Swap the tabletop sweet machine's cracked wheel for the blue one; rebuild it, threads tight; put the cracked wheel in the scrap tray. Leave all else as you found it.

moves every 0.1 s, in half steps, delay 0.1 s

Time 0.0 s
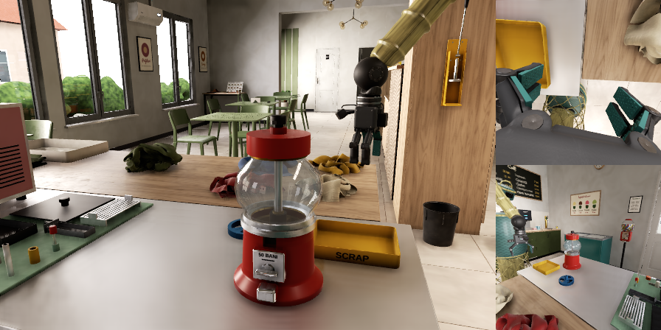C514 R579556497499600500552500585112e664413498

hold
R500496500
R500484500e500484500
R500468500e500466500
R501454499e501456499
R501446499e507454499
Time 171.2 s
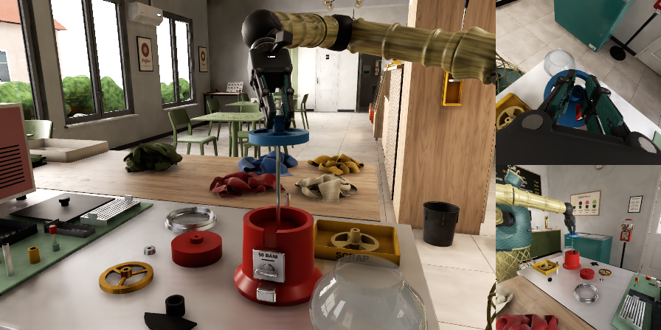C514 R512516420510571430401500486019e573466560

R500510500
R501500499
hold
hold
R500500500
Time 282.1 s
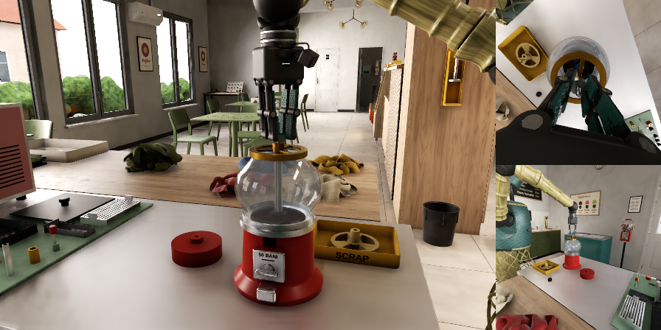C514 R512523419500600500405500469022e565425520

R501500499500610500500e519456465
R501500499503610500500
R501500499503610500500e521454458
R501500499501610501500
R501500499501610501500
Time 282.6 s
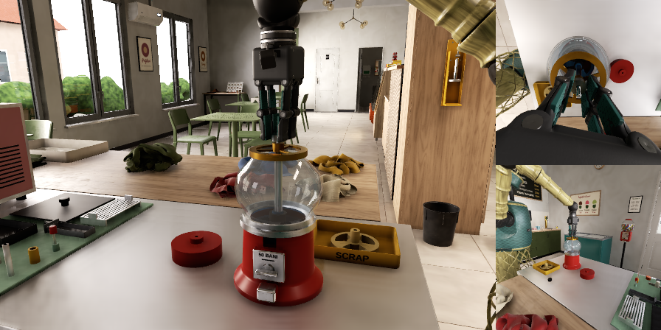C514 R512523419500600500425500566022e571413510

R501500499501610501500e528450446
R501500499501610501500
R501500499500610500500
R501500499503610500500e533454427
R500500497503610500500
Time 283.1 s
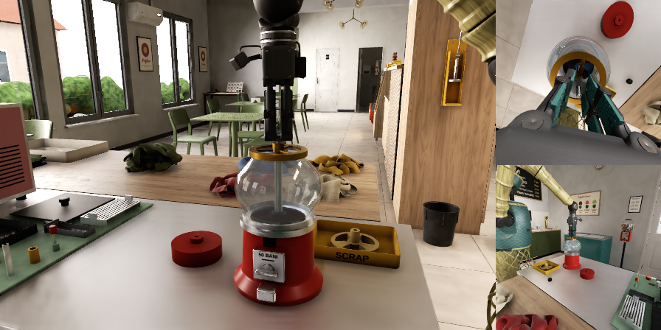C514 R512523419500600500518500598022e579400495

R500500497501612501500e535460420
R500500497501610501500
R500500497501608501500
R500500497501610501500e537474411
R499500499503610500500
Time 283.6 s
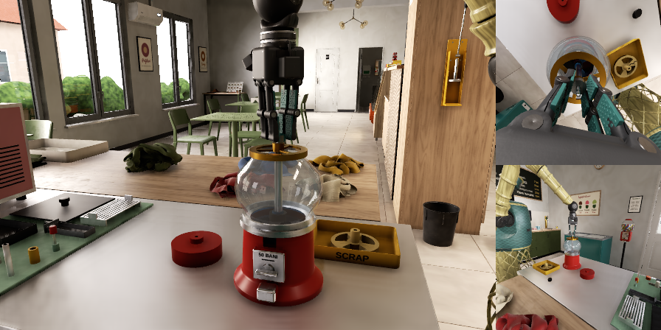C514 R512523419500600500594500534022e588390474

R499500499501608501500
R499500499501610501500e534488405
R499500499503610500500
R499500499501584501500
R499500499501542501500
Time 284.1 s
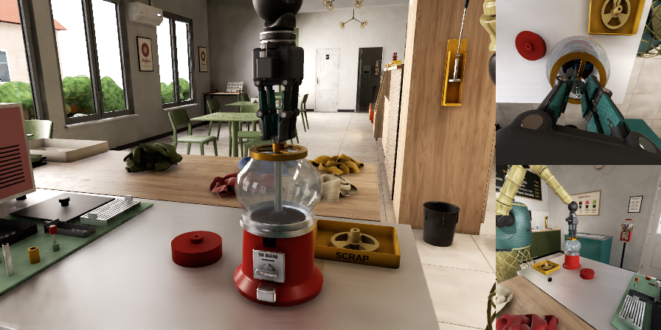C514 R512524419500600500578500437022e597386450

hold
hold
R500500500
hold
hold
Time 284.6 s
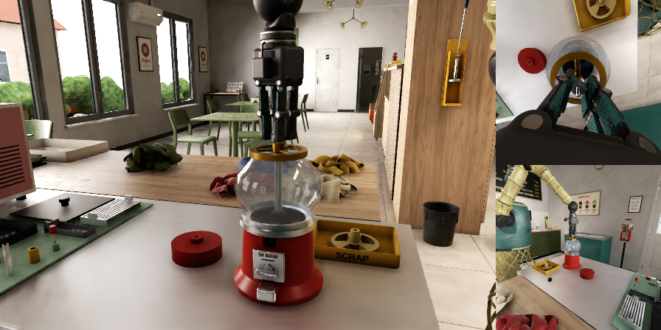C514 R512524419500600500564500423022e599386445

R500500500500500500500
R500500500500500500514
R499500499
hold
hold
R501500499501496501500
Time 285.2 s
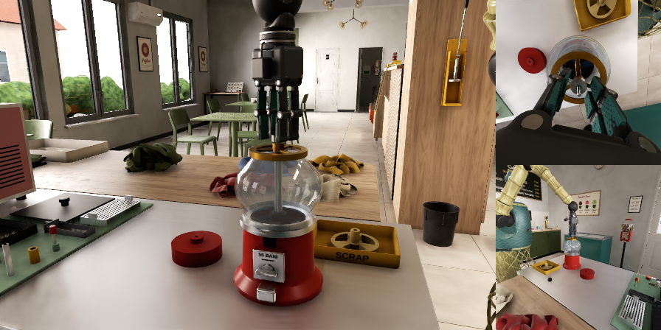C514 R512524419500600500565500424037e599386445

R501500499501462501500
R501500499500418500500
R500500503499394499500e466504592
R498500504499388499500e462510599
R500500500500390500500e463516595
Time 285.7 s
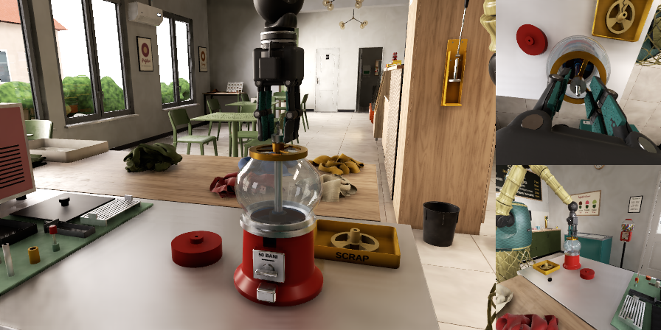C514 R512524419500600500594500465037e595387456

R502500496500390500500
R501500499500390500500e463526589
R500500500500390500500
R500500500499390499500e462536585
R500500500499390499500
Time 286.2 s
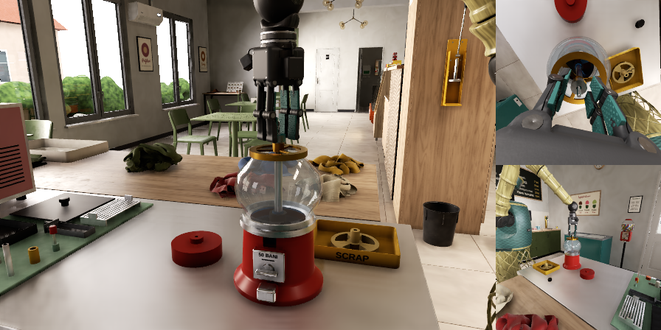C514 R512524419499600500578500563037e585392480

R500500500500390500500e464544578
R501500499500390500500
R501500499500390500500e465550568
R501500499500390500500
R500500500500388497500e469552557
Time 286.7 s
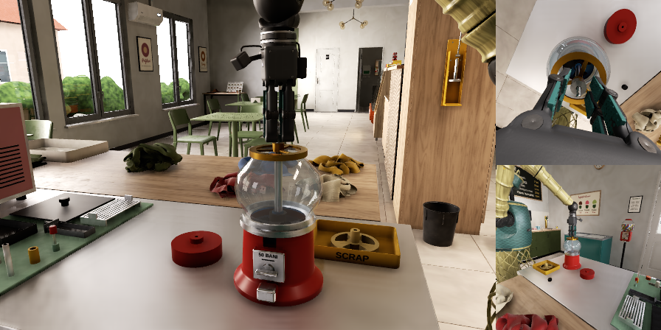C514 R512524419499600500485500599037e576404501

R501500499500390497500
R500500500500390500500e475552549
R501500499500388500500
R500500500500390500500e478550538
R501500499499390499500
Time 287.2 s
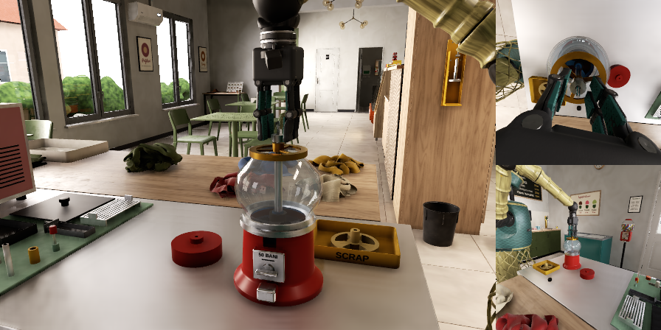C514 R512524419500600501407500537037e569418514

R501502499499390499500e481546532
R500500500500388500500
R500500500500390500500e484542524
R501500499500392500500
R501502499499394499500e485540519
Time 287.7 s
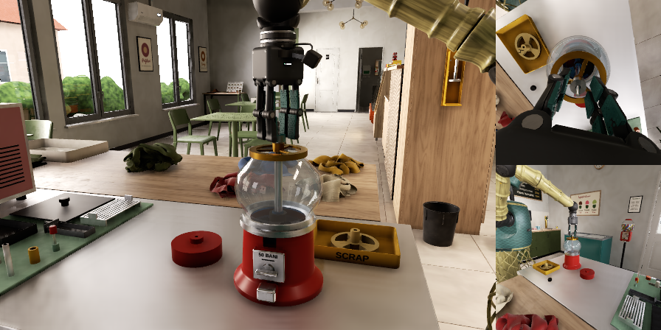C514 R512523419500600500421500439037e564429522

R501500499499396499500
R500500500500396500500e488536517
R501500499500394500500
R501500499500394500500e488532511
R501500499500394500500
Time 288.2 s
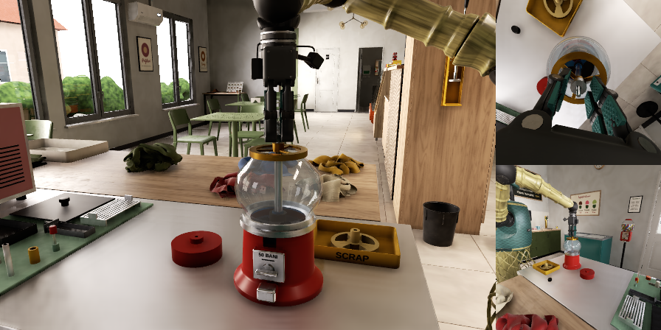C514 R512524419500600500508500400037e560439526

R500500500500394500500e491530511
R500500500500396500500
R500500500499412499500e493526510
R501500499500452500500
R501500499500486500500
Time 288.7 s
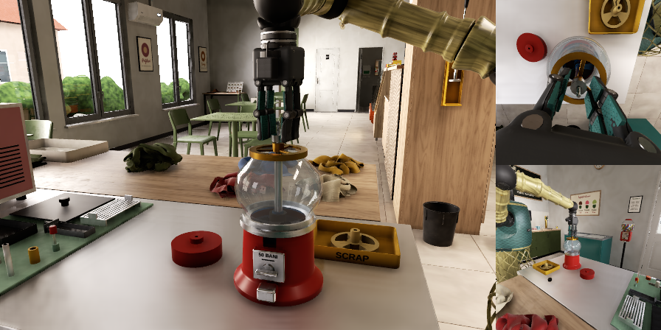C514 R512524420500600500586500448037e558446529

hold
hold
R499500499500500500475
hold
hold
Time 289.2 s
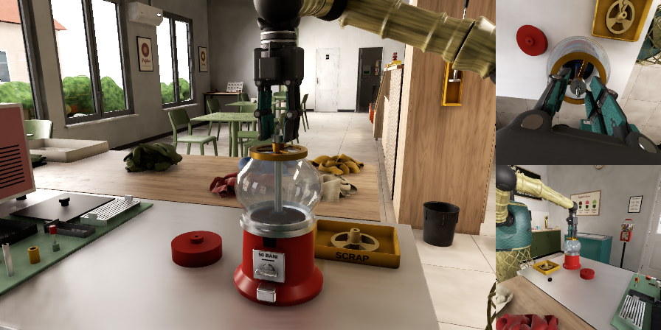C514 R512524420500600500589500454036e558447529

hold
R500498500500516500500
R500498500500558500500e504486496
R500498500501592501500
R500498500501604501500e507472487
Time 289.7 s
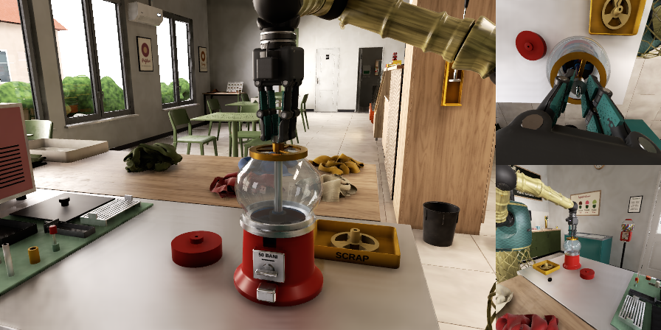C514 R512524419500600500579500438023e558446529

R500500500500606500500
R500500500500606500500e509472489
R500500500501604501500
R501500499501606501500e510468485
R501500499500606500500
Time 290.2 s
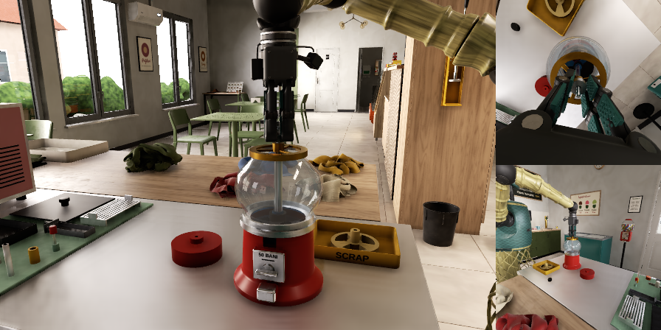C514 R512524419500600500492500400023e561438526

R501500499501606499500e510466482
R501500499501606499500
R501500499501606501500e513462479
R501500499503606500500
R501500499501606499500e516460474
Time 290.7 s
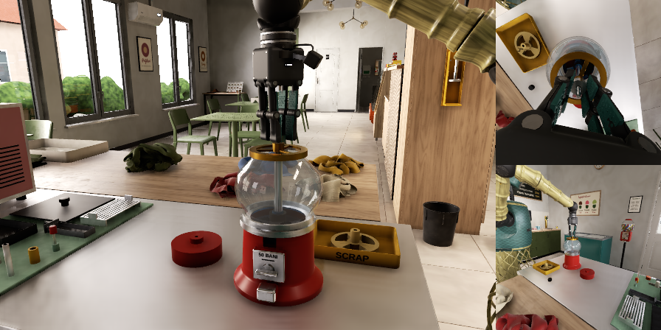C514 R512524419499600500412499452023e564428521

R501500499500610500500
R501500499501612501500e519456468
R501500499503610500500
R501500499501610499500e522454460
R501500499500610500500
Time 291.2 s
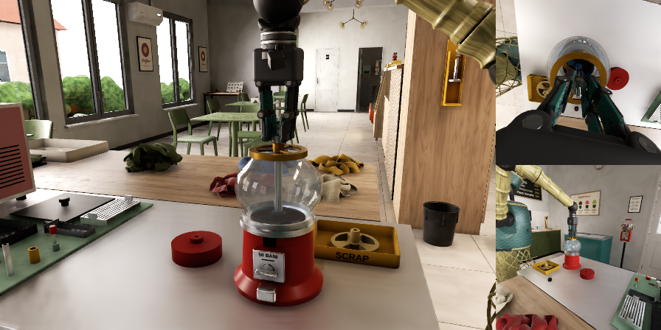C514 R512524419500600500414500550023e569416513

R501500499501610501500e525450451
R501500499503612500500
R501500499501610499500e529452440
R501500499500612500500
R501500499501612501500e533454430
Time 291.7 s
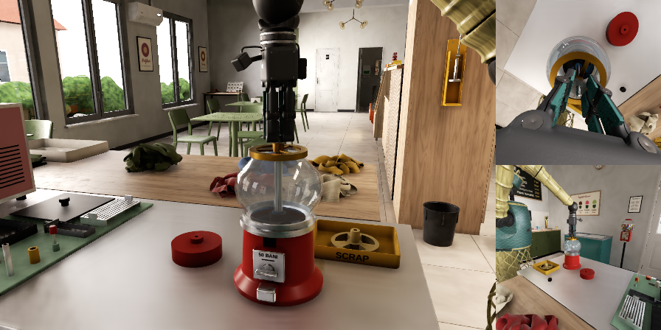C514 R512524419500600500500500600023e576403499

R501500499503612500500
R501500499503610500500
R501500499503610500500e535462415
R501500499503610500500
R501500499501610499500e535474412
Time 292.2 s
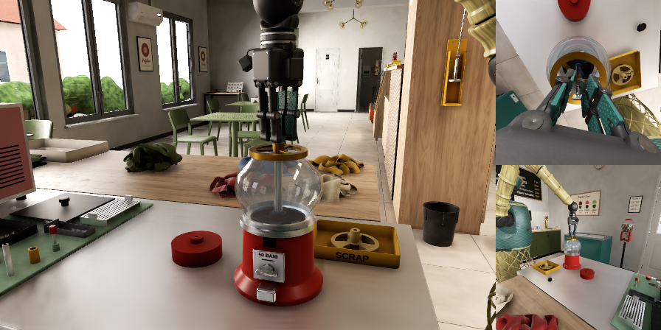C514 R512524419500600500586500551023e586392479

R501500499503612500500
R501500499503612500500e537482405
R501500499503610500500
R501500499503610500500e532494406
R501500499503576500500
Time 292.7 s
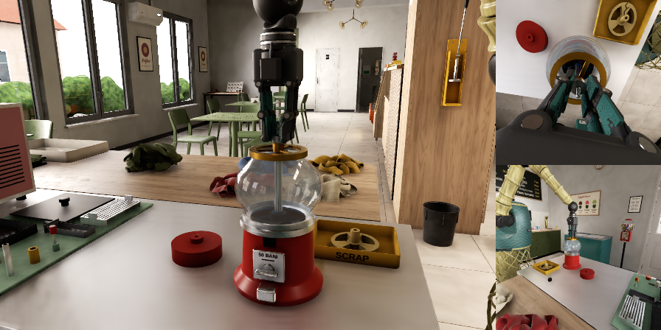C514 R512524419500600499587500451023e595387455

R501500499501532501500
R500500500500506500500
hold
R501500499500500500514
Re503500492
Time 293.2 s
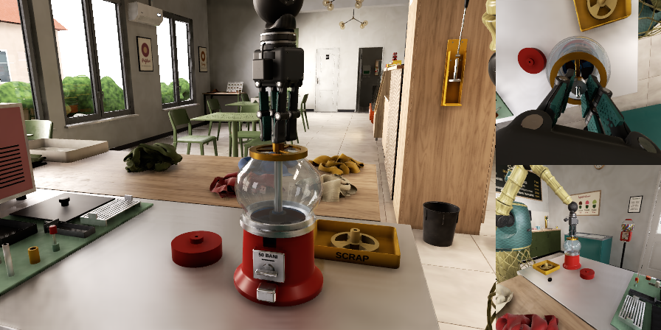C514 R512524419500600500565500424022e598386447

hold
Re506502480
R501500499500496500500
R500498500500466500500
R500498500500422500500
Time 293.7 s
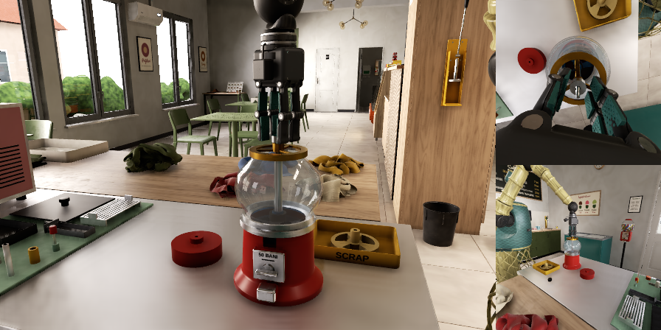C514 R513524419500600500565500424037e599387444

R500500503500396500500
R500500503500388500500
R500500500499388499500e463512595
R500500497499390499500e460520598
R500500500500392500500
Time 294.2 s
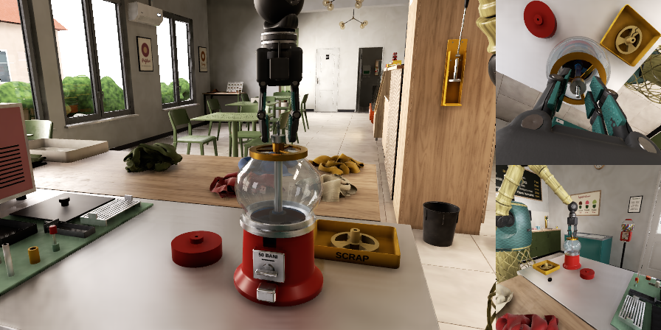C514 R513524419500600500600500505037e592388464

R500500500500390500500e464528587
R501498499500388500500
R500500500499388499500e461540587
R500500500499390499500e462544582
R500502500500390500500
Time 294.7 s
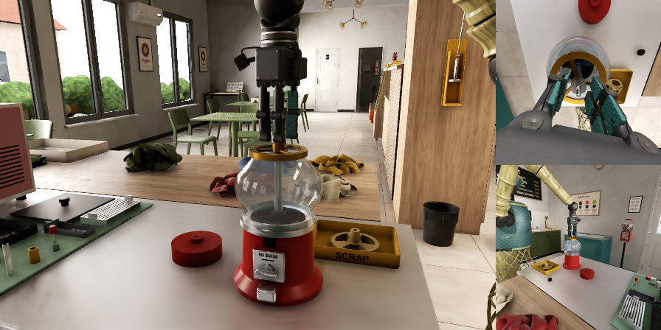C514 R513524419500600500546500589037e582395487

R501500499500390500500e465548568
R503500497500390500500
R500500500500390500500e469552560
R500500500500390500500
R499500499499390499500e473554550
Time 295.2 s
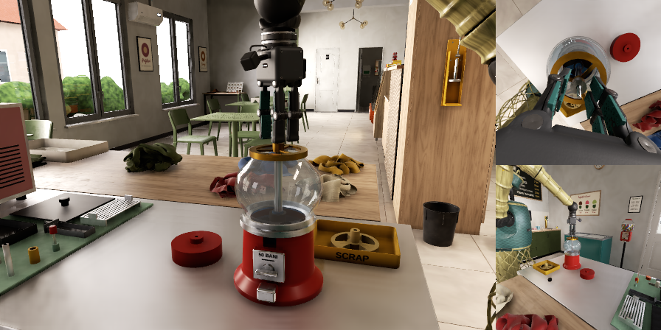C514 R513524419499600500447499585037e573408505

R500500497499390499500
R501500499500388500500e475550540
R501500499500388500500
R500500500500390500500e478548532
R500500500500390500500
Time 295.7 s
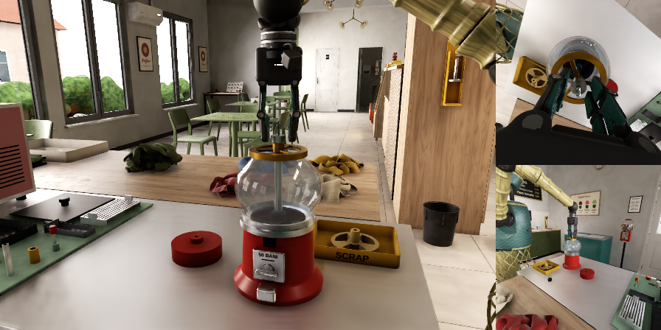C514 R512524419500600500400500497037e567421517

R501500499500390500500e484544526
R501500499500394500500
R500500500501396499500e485538519
R500500500500394500500
R501502499499394499500e488536517
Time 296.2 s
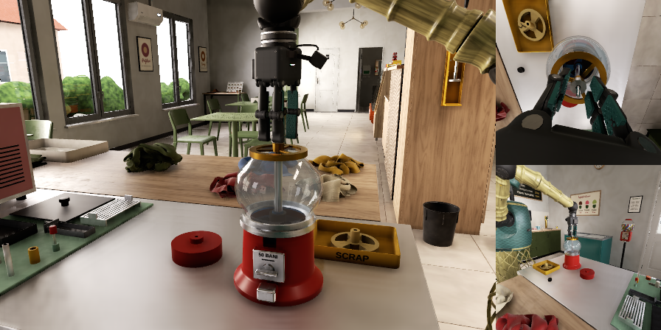C514 R512524419500600500450500414037e562433523

R501500499499394499500
R500498500500394500500e488534514
R500498500500394500500
R501500499500398500500e487544515
R501500499500402500500e487546515
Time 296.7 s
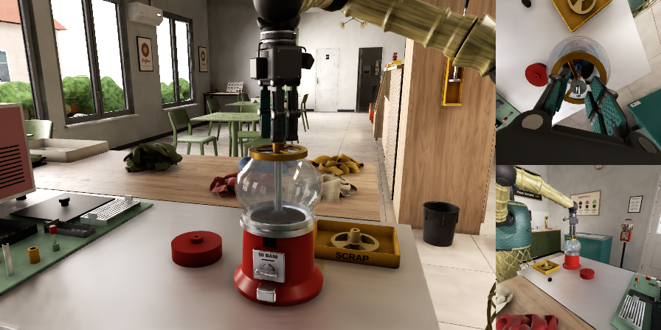C514 R512523419500600500545500411037e559441527

R500502500500410500500
R500500500500442500500
R501500499500478500500
hold
hold
